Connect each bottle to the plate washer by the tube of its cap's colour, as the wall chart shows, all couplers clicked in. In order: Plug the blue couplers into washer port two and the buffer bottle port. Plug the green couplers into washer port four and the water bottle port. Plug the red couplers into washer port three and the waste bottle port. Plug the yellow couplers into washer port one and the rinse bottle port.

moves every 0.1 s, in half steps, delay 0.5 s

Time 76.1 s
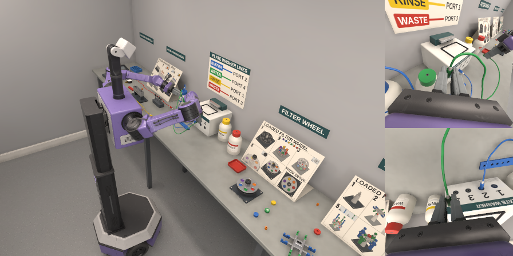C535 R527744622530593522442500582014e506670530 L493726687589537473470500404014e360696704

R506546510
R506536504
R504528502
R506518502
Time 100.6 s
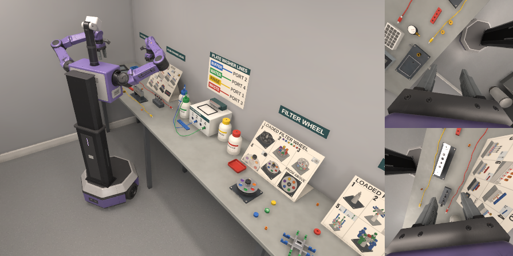C535 R425705763492600503539500592056e455664682 L316705810508600497460500408056e236674784

L498500502 B503500438
B503500445
B503500451
B502500458
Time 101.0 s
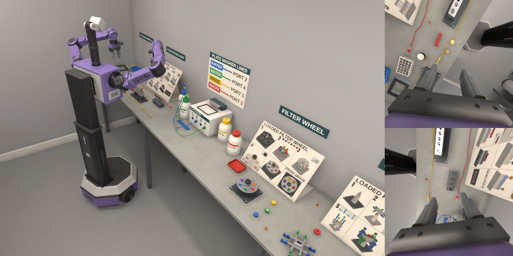C535 R442705737493600505561500579056e449664648 L348705810507600495438500422056e267674807

R498498502 L498500500 B501500465
B501500474
R498498502 L496500500 B501500482
B501500490
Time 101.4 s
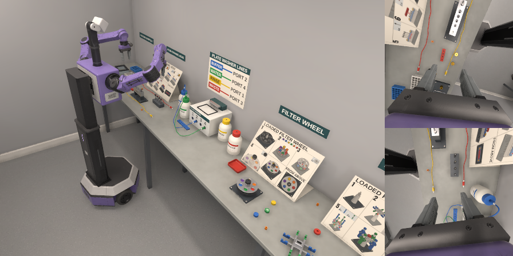C535 R448705719494600506573500569056e443664633 L367705806506600494427500432056e283674814

R500500504 L498500504
L498500502
hold
hold
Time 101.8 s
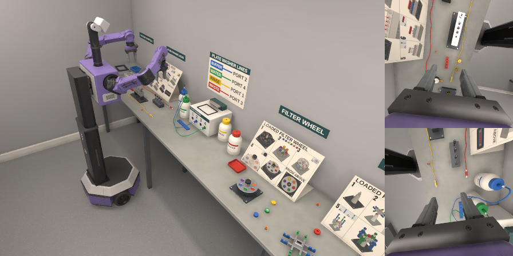C535 R451705706495600507580500560056e436664621 L380705801505600493419500441056e298674819

hold
hold
R507510518494500496500 L497514522504500502500
R515520538488500492500 L495528546508500506500
